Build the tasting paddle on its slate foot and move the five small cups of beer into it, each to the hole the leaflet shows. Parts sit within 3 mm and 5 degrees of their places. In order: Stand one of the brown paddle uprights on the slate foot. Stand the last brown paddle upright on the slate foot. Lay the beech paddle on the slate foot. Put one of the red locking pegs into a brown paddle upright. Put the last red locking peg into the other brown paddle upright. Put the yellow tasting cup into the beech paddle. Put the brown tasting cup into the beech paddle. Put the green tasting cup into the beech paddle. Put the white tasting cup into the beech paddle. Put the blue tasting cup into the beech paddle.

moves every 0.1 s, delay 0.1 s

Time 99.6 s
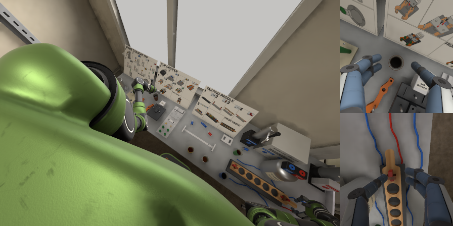C564 R686714207513599493448500415051t500465646i512533647m488533647e583650211 L462715416511589544597500474064t500541646i512460647m488461647e454650312

R452496549500484497500
R450500550500483497500
R449502550500483497500
R450502550499483498500
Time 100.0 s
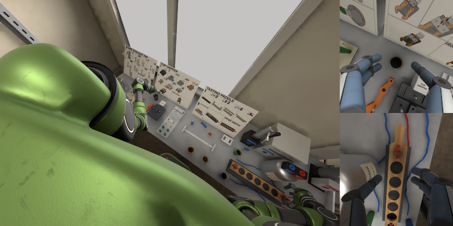C564 R671712222517598494464501407063t500459646i512540647m488539646e567655215 L463715416511589544597500474064t500541646i512460647m488461647e454650312

R450502550499483498500
R450501550500483498500
R450502550500483497500
R450502549500484497500
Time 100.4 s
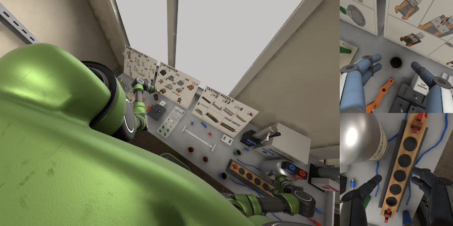C564 R655713239521598497482500402063t500459646i512540647m488539646e552656216 L463715416511589544597500475064t500541646i512460647m488461647e454650312

R449502549500484497500
R449502548501485497500
R449502548501486497500
R448502547501487497500
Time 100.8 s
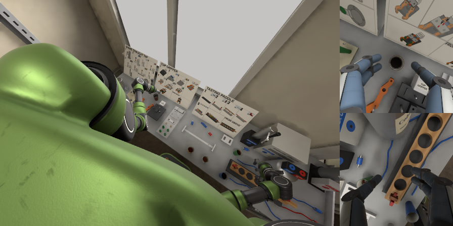C564 R638713256525597500500500400063t500459646i512540647m488539646e541656212 L463715416511589544597500474064t500541646i512460647m488461647e454650312

R447502546501488496500
R445501544501488496500
R442500539502488496500
R439499533502487496500
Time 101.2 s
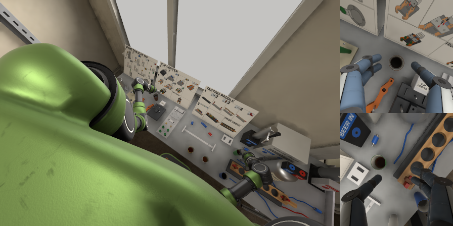C564 R623714270529596503512499401063t500459646i512540647m488539646e535655206 L463715416511589544597500474064t500541646i512460647m488461647e454650312

R436498527503487496500
R434497522503486497500
R432496517503485497500
R432495513503484497500
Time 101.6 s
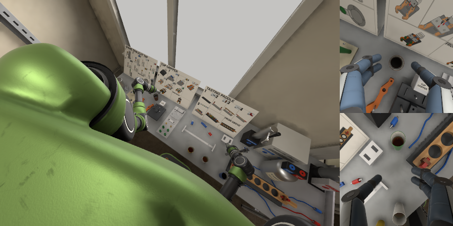C564 R600713281533594510529500404063t500459646i512540647m488539646e532651191 L463715416511589544597500474064t500541646i512460647m488461647e454650312

R431495509503484497500
R430494506503484497500
R430493505502484497500
R430493504502484497500
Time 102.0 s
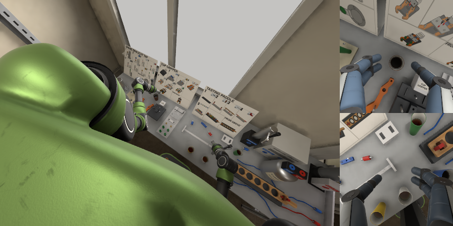C564 R578712285534592518545501411063t500459646i512540647m488539646e539647177 L463715416511589544597500474064t500541646i512460647m488461647e454650312

R430493504502483497500
R430494503503483498500
R432500503503484498500
R438509503502486498500
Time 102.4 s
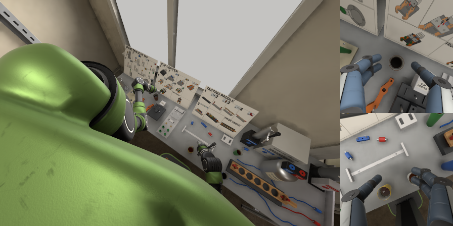C564 R558710287534590525559500420063t500459646i512540647m488539646e553646173 L463715416511589544597500474064t500541646i512460647m488461647e454650312

R451522502502489499500
R466533501501492499500
R480535500
R490529499
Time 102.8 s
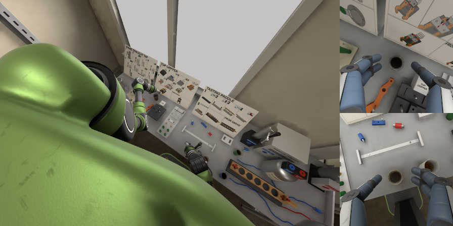C564 R539717288533589532570500429063t500459646i512540647m488539646e566648180 L463715416511589544597500474064t500541646i512460647m488461647e454650312

R496518499
R499509499
hold
hold
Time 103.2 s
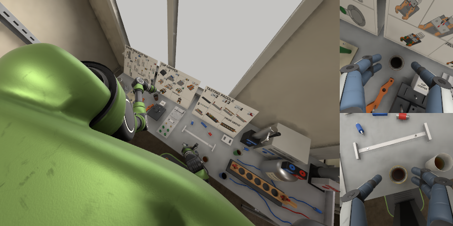C564 R538723288532589533571500430063t500459646i512540647m488539646e566649182 L463715416511589544597500474064t500541646i512460647m488461647e454650312

hold
hold
hold
hold
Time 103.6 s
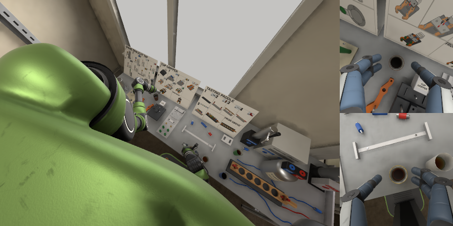C564 R538723288532589532571500430063t500459646i512540647m488539646e566649182 L463715416511589544597500474064t500541646i512460647m488461647e454650312

R501500498
hold
hold
hold
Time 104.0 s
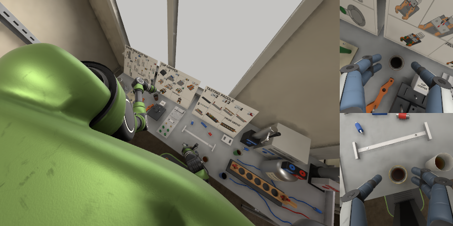C564 R538723288532589532571500430063t500459646i512540647m488539646e566649181 L463715416511589544597500474064t500541646i512460647m488461647e454650312

R503506499
R505513499
R505520499
R503524499t500504500i500496500m500496500
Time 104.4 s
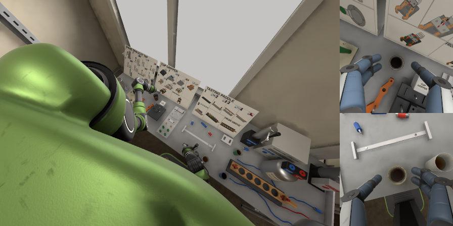C564 R539726288532589532571500430063t500459646i512540647m488539646e565649182 L463715416511589544597500474064t500541646i512460647m488461647e454650312

R501524499t500505500i500495500m500495500
R500520499t500505500i500495500
R500512499t500505500i500495500m500495500
R500506499t500505500i500495500m500495500
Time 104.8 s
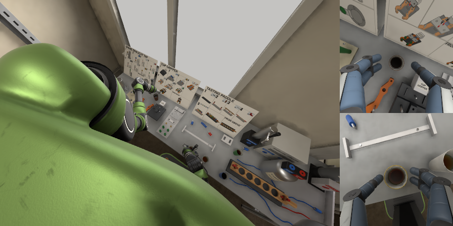C564 R540733288532589532571500430055t500464646i512536647m488535646e564650184 L463715416511589544597500474064t500541646i512460647m488461647e454650312

Rt500505500i500495500m500495500
Rt500505500i500495500m500495500
Rt500506500i500495500m500495500
Rt500506500i500495500m500495500
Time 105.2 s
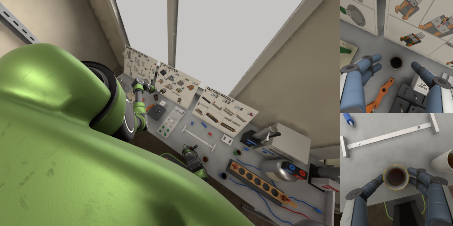C564 R540734288532589533571500430044t500469646i512530647m488530647e564650184 L463715416511589544597500474064t500541646i512460647m488461647e454650312

Rt500501500i500499500m500499500
Rt500504498i500497499m500497499
Rt500507498i500495499m500495499
Rt500510497i500493498m500493498
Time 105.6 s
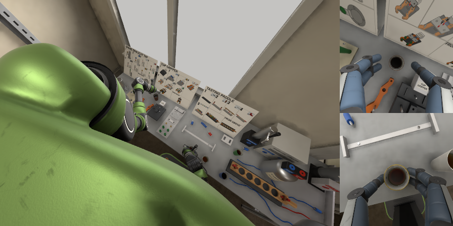C564 R540734288532589532571500430042t500471646i512529647m488529647e564650184 L463715416511589544597500474064t500541646i512460647m488461647e454650312

R500494499 L500503498
R500485499i500492499 L501510497
R503472500 L502516497
R507458503 L502519497
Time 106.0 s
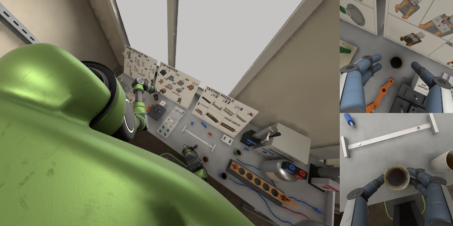C564 R540731288532589532571500430040t500472645i512529647m488529646e564649182 L463717415511589544597500474064t500541646i512460647m488461647e454650312

R518453509 L501515498
R532456517 L500510499
R545466525500501500500
R554476530
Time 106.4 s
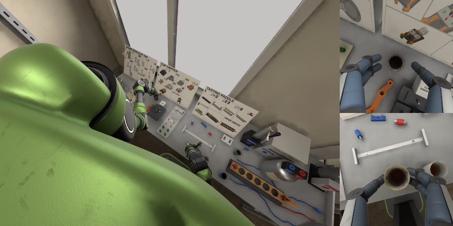C564 R545719291532589532571500430040t500472645i512529647m488529646e560648179 L463722415512589544597500474064t500541646i512460647m488461647e454650313

R559484533500501500500
R562488534
R563490534500501500500
R563491534
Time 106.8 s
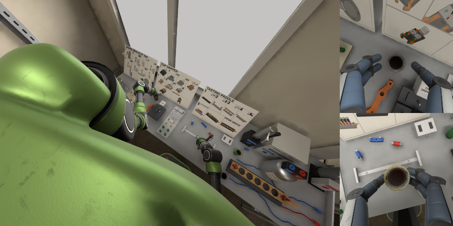C564 R566712303532590531570500429040t500472645i512529647m488529646e546653190 L463723415511589544597500474064t500541646i512460647m488461647e454649313

R561491532500501500500
R558491530500501500500
R549492525
R538494519
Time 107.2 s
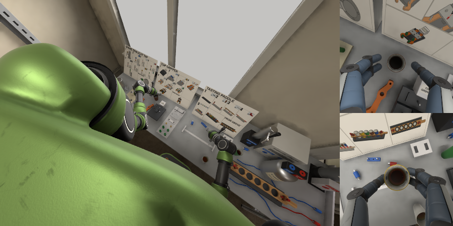C564 R585710313531590531569501428040t500472645i512529647m488529646e546656206 L463723415511589544597500474064t500541646i512460647m488461647e454650313

R525496512
R513497506500501500500
hold
hold
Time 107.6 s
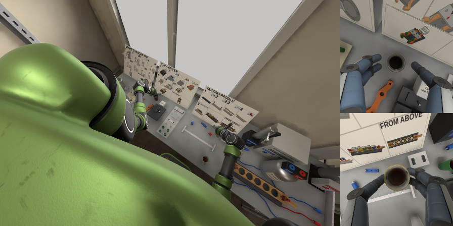C564 R593709318531590531569501428040t500472645i512529647m488529646e548656211 L463723415511589544597500474064t500541646i512460647m488461647e454650313

hold
L500505499
L500512499
L501521499
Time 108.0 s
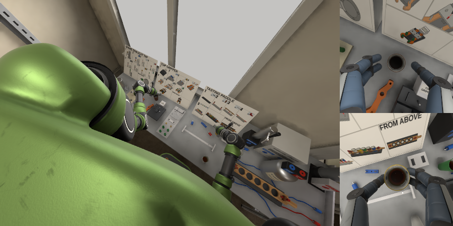C564 R593709318532590530569500427040t500472645i512529647m488529646e549656211 L463724415511589544597500474064t500541646i512460647m488461647e454649314

L501525499t500496500i500504500m500504500
L500524499t500495500i500505500m500505500
L500519499t500495500i500505500
L500511498t500495500i500505500m500505500
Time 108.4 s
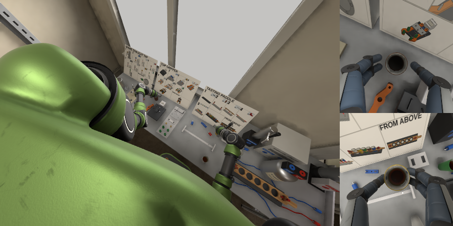C564 R593709318532590530569500427040t500472645i512529647m488529646e548656211 L463732415511589544597500474057t500538646i512463647m488464647e453648317

Lt500495500i500505500m500505500
Lt500495500i500505500m500505500
Lt500495500i500505500m500506500
L500499499t500494500i500505500m500506500
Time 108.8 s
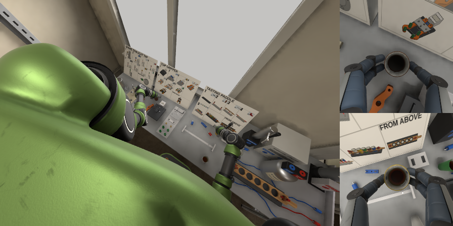C564 R593709318532590530569500427040t500472645i512529647m488529646e548656211 L463734415511589544597500475047t500532646i512468647m488469647e453647318

Lt500494500i500506500m500506500
Lt500498499i500501499m500501499
Rt500508499i500492498m500493499 Lt500495499i500503499m500504499
Lt500492497i500506498m500506498
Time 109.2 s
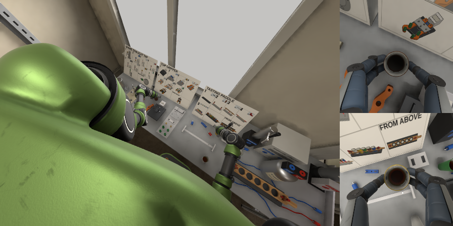C564 R593709318532590530569500427040t500472645i512529647m488529646e548656211 L463734415511589544597500474042t500530646i512471647m488472647e453647318

Lt500490497i500507498m500508498
L500494499
L500486499i500508498
L501473498
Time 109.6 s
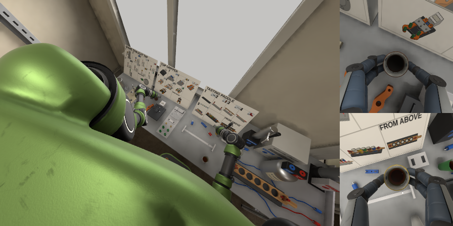C564 R593709318532590530569500427040t500471646i512529647m488528647e548656211 L463734415511589544597500475040t500529645i512471646m488472647e453647318

R501500499 L503459496i500508499
L510449490
L518446483500501500500
R500499499 L528452473500502500500
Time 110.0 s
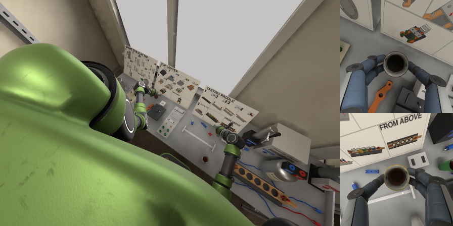C564 R594709318532590530569500427040t500471646i512529647m488528647e549656211 L465720414511589544597500475040t500529645i512471647m488472647e455651309

L538464465500503500500
L545479458500503500500
L549491455500504500500
L550499454500504500500
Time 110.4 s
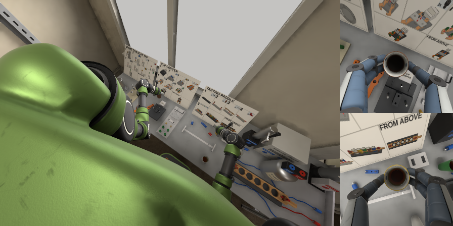C564 R593709318532590530569500427040t500471646i512529647m488528647e549656211 L477709403512589544596501472040t500529645i512471647m488472647e459655295

L551503453500504499500
L550505453500504499500
L550505453500504499500
L550505454500504499500
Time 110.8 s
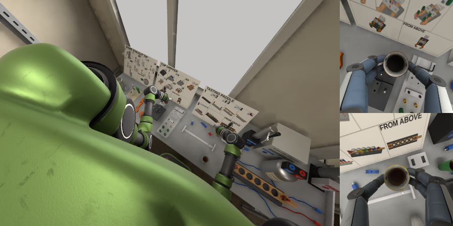C564 R593709318532590530569500427040t500471646i512529647m488528647e548656211 L494710388514589543595501468040t500529645i512471647m488472647e460656282

L550505454500504499500
L548505455500504499500
L545505458
L538504464500503499500
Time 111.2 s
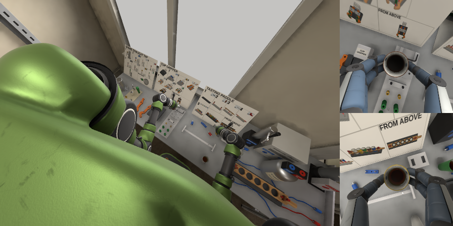C564 R593709318532590530569500427040t500471646i512529647m488528647e548656212 L510712373516589542593501464040t500529645i512471647m488472647e458656273

L529503472
L518501482500502500500
L509501490
hold
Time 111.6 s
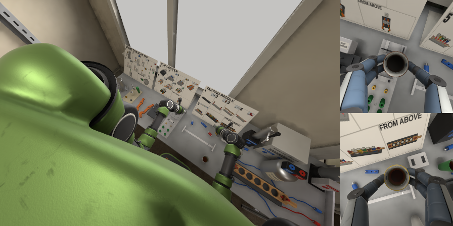C564 R593709318532590530569501427040t500471646i512529647m488528647e548656212 L519714365517589542592501462040t500529645i512471647m488472647e456656271

hold
hold
hold
hold
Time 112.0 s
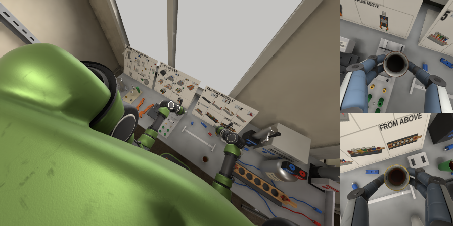C564 R593709318532590530569501427040t500471646i512529647m488528647e548656212 L520714365517589542592501461040t500529645i512471647m488472647e456656271

hold
hold
hold
B499497497
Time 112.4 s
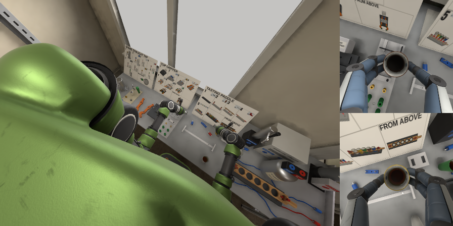C564 R593709318532590530569501427040t500471646i512529647m488528647e548656212 L520714365517589542592500461040t500529645i512471647m488472647e456656271

L499500499 B496487488
B492474476
B489461465
B486451457
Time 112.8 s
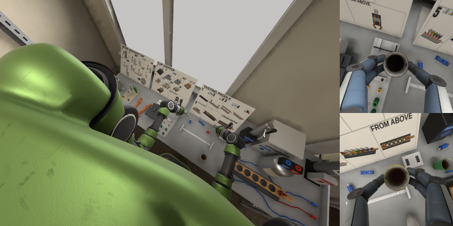C564 R595709317532590530569500427040t500471646i512528647m488528647e552656206 L521714363518589541592500461040t500529645i512471647m488472647e461656266

B483445451
L501498498t500492499i500508498m500508498 B482444448
B482446450
B484451455
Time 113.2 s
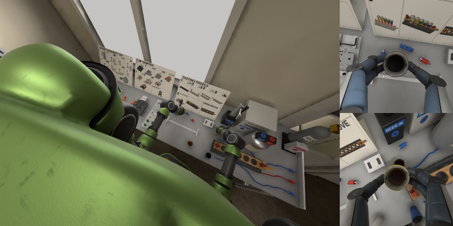C564 R592709318531590531569501427040t500471646i512528647m488528647e548656208 L519714365517589542592501461040t500529645i512471647m488472647e457656269

L496500501500500499500 B487460463
L497500502 B492471473
B496484485
hold
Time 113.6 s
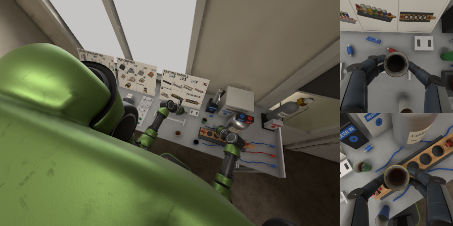C563 R593709320531590531569501427040t500471646i512528647m488528647e547656213 L519713366517589542592501461040t500529645i512471646m488472646e455656273

hold
hold
hold
L501498496
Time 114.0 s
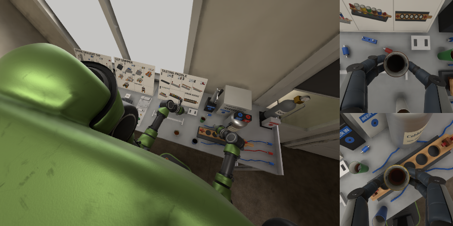C564 R594709318532590530569500427040t500471646i512528647m488528647e549656210 L520714364518589542592500461040t500529645i512471646m488472646e457656270

hold
hold
hold
hold
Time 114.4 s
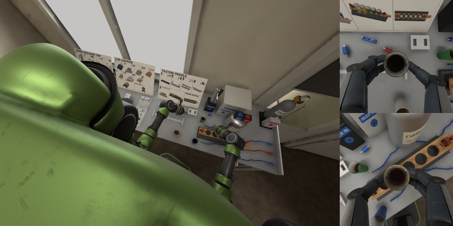C564 R593709319531590531569501427040t500471646i512528647m488528647e548656212 L520714365517589542592500461040t500529645i512471646m488472646e456656271

hold
hold
hold
hold
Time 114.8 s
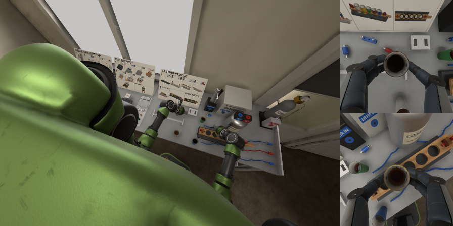C564 R594709318532590530569500427040t500471646i512528647m488528647e549656211 L520714365517589542592500461040t500529645i512471646m488472646e456656271

R496498499
R493498500500501499500
R493498501
R495499500
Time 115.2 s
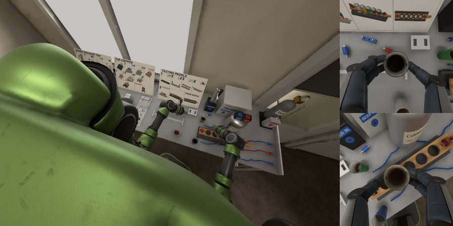C564 R592708318532590530568500427040t500471646i512528647m488528647e548656211 L520714365517589542592500461040t500529645i512471646m488472646e456656271

R498500499500500500500
R499500499
hold
hold
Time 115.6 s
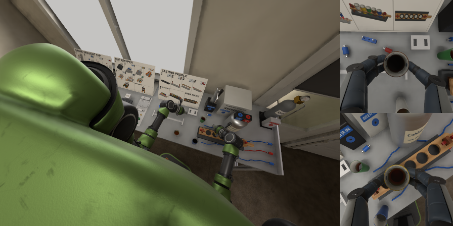C564 R592709319532590530568500427040t500471646i512528647m488528647e548656211 L520714365517589542592500461040t500529645i512471646m488472646e456656271

hold
R501508498
R503517498
R503527498
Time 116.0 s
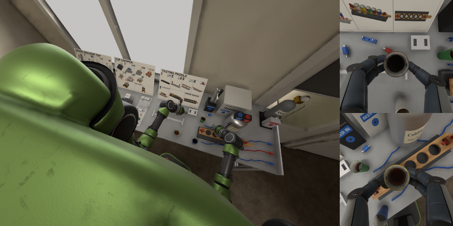C564 R592710319532590530568500427040t500471646i512528647m488528647e548656211 L520714365517589542592500461040t500529645i512471646m488472646e456656271

R502532499
R500535499
R500535499
R500531499
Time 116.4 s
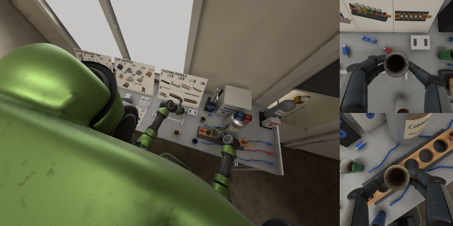C564 R592721318532590530568500427040t500471646i512528647m488528647e549656212 L520714365517589542592500461040t500529645i512471646m488472646e456656271

R500524499
R500515499
R499508499
hold
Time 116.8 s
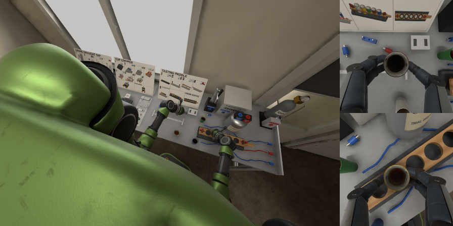C564 R593728318532590530568500427040t500471646i512528647m488528647e550656214 L520714365517589542592500461040t500529645i512471646m488472646e456656271

hold
hold
Rt500506499i500494499m500495499
Rt500502500i500498500m500498500
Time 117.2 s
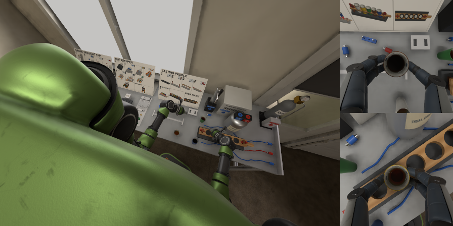C564 R593729319532590530568500427040t500471646i512528647m488528647e550656214 L520714365517589542592500461040t500529645i512471646m488472646e456656271

Rt500499500i500501500m500501500
Rt500498500i500502500m500502500
Rt500497500i500503500m500504500
Rt500496500i500504500m500505500
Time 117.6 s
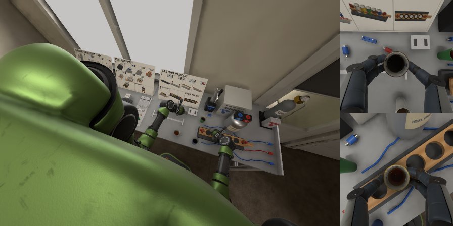C564 R593729318532590530568500427044t500469646i512530647m488530647e550656214 L520714365517589542592500461040t500529645i512471646m488472646e456656271

Rt500493500i500507500m500508500
Ri500505500m500509500
Rm500508500
hold
